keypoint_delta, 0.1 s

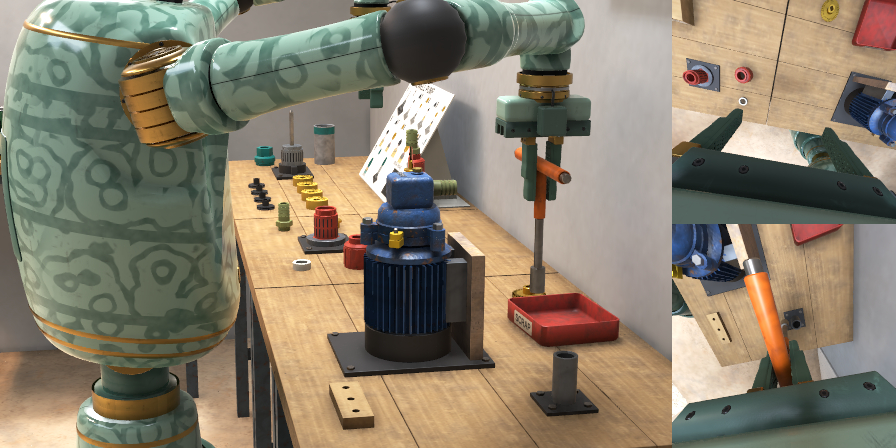R 261 299 1415, -1 100 0, 99 1 15, 16. L 57 238 1913, 0 100 0, 14 0 -99, 110. Base. Camera 582, 0 23 97, 100 1 0

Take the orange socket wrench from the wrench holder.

R472455527514499502482499497 L500500500 B500500500
